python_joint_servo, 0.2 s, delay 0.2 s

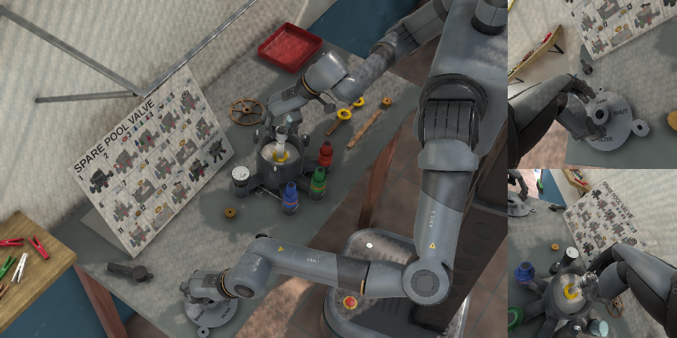R joints 26 20 -62 118 4 -83 51, 437 81 181, 0 2 -100, 91 42 1, 27, tips 17 23 124, 25 68 125, 6 65 124, -14 43 56. L joints -18 45 4 98 44 -44 4, 452 513 49, 0 -1 -100, -100 -9 0, 62, tips 17 -8 123, 27 -86 125, 6 -86 125, -13 -40 67. Torso joints 769. Camera 127 1063 1407, 22 -55 -80, -93 -37 0
right.servo_j([0.448, 0.346, -1.085, 2.052, 0.075, -1.454, 0.896])
right.gripper.move(0.027)
right.move_thumb(0.017, 0.023, 0.124)
right.move_index(0.025, 0.068, 0.125)
right.move_middle(0.006, 0.065, 0.124)
right.move_ring(-0.014, 0.043, 0.056)
left.servo_j([-0.309, 0.787, 0.062, 1.710, 0.763, -0.769, 0.069])
left.gripper.move(0.062)
left.move_thumb(0.017, -0.008, 0.123)
left.move_index(0.027, -0.086, 0.125)
left.move_middle(0.006, -0.086, 0.125)
left.move_ring(-0.013, -0.040, 0.067)
torso.move(0.769)

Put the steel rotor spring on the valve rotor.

right.servo_j([0.428, 0.353, -1.102, 2.018, 0.053, -1.405, 0.902])
right.gripper.move(0.012)
right.move_thumb(0.018, 0.035, 0.121)
right.move_index(0.024, 0.061, 0.123)
right.move_middle(0.006, 0.061, 0.122)
right.move_ring(-0.013, 0.042, 0.057)
left.servo_j([-0.309, 0.787, 0.062, 1.711, 0.762, -0.770, 0.070])
left.move_thumb(0.017, -0.007, 0.124)
